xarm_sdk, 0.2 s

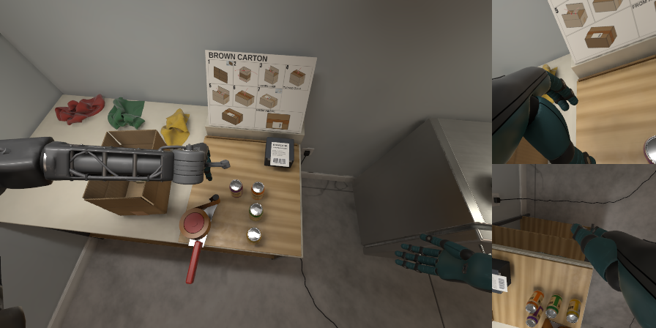R 349 -333 1128, 42 85 -31, -6 -32 -95, 30, tips 56 103 75, 27 143 97, 5 153 102, -18 145 97. L 502 192 1009, 0 -6 -100, -91 -41 3, 74, tips 15 -2 125, 24 -91 126, 7 -92 126, -10 -40 66. Base. Head 10 62. Camera 224 11 1598, 46 8 -88, 17 -98 0
right.set_servo_cartesian([349.5, -332.6, 1128.0, -108.3, -4.7, -24.8])
right.set_gripper_position(262)
right.move_thumb(55.7, 103.4, 74.9)
right.move_index(26.5, 142.9, 96.8)
right.move_middle(4.7, 153.1, 101.7)
right.move_ring(-17.9, 144.9, 97.1)
left.set_servo_cartesian([502.3, 192.4, 1008.9, 178.5, -3.0, -65.6])
left.set_gripper_position(658)
left.move_thumb(15.0, -2.2, 124.6)
left.move_index(24.1, -91.4, 125.7)
left.move_middle(6.6, -91.6, 125.6)
left.move_ring(-10.1, -40.1, 66.1)
base.move(0.0, 0.0, 0.0)
head.move(10.0, 62.0)

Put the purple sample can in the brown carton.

right.set_servo_cartesian([349.2, -332.7, 1127.7, -108.1, -4.6, -24.9])
right.set_gripper_position(259)
right.move_thumb(56.3, 103.0, 75.0)
right.move_index(26.4, 142.4, 97.2)
right.move_ring(-17.9, 145.5, 97.3)
left.set_servo_cartesian([497.1, 133.1, 980.2, 179.1, -1.6, -63.2])
left.set_gripper_position(662)
left.move_thumb(15.1, -1.9, 124.9)
left.move_index(24.1, -91.6, 125.7)
left.move_middle(6.6, -91.8, 125.7)
left.move_ring(-10.1, -40.1, 65.7)
base.move(0.0, 0.1, 0.0)
